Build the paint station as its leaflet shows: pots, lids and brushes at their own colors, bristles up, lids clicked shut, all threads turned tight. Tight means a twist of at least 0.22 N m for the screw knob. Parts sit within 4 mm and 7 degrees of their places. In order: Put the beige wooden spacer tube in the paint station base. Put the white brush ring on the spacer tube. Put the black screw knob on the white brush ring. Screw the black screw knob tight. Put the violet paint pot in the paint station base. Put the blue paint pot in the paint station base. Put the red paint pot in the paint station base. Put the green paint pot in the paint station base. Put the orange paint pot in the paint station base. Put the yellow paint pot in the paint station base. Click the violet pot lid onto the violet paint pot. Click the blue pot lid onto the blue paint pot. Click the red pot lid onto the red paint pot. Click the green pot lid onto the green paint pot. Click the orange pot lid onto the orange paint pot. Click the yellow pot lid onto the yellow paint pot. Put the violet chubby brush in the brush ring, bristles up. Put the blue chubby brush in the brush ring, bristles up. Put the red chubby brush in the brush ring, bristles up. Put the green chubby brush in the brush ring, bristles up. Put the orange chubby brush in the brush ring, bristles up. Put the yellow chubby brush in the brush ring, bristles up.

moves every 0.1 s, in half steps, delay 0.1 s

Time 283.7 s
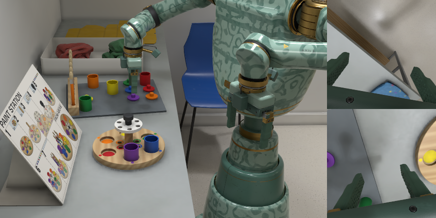C526 R473681650499600500519500402065e489631717 L553647502500600500554500416110e625591501

R496504615
R502504616502502499500
R505502613
R508502611
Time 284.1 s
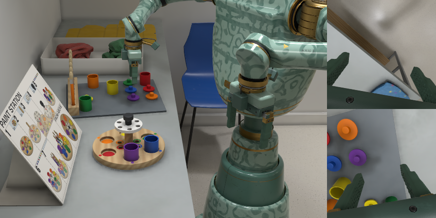C526 R473682674499600500518500402065e497613737 L553647502500600499554500416110e625591501

R513502607
R516500607
R518500610499502498500
R521502611e528410493
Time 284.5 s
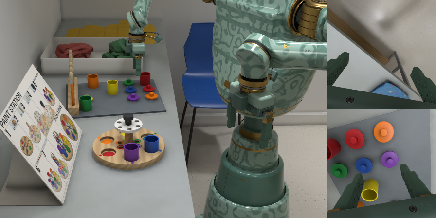C526 R476682696499600501518501402065e501580742 L553647502500600499554500416110e625591501

R524506611e529440498
R526516607500502500500
R522528600
R516544569
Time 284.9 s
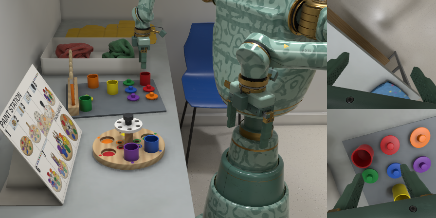C526 R481684720499600500516500401065e506565741 L553647502500600499554500416110e625591501

R508552537
R504536515
hold
hold
